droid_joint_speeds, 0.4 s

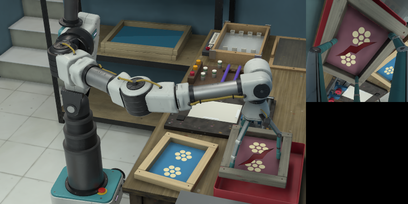R joints 99 38 -77 48 -99 98 14, 738 -330 90, 3 1 -100, -100 8 -3, 175, tips 0 -79 202, 97 55 193, -97 55 193. Torso joints 248. Camera 726 -1680 1096, -20 83 -52, 98 21 -3

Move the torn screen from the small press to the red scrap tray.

[0.00, -0.01, 0.00, -0.05, 0.00, -0.01, -0.02, 0.00, 0.000, 0.000, 0.000, 0.000, 0.000, 0.000, 0.000, 0.000, 0.000, 0.000]
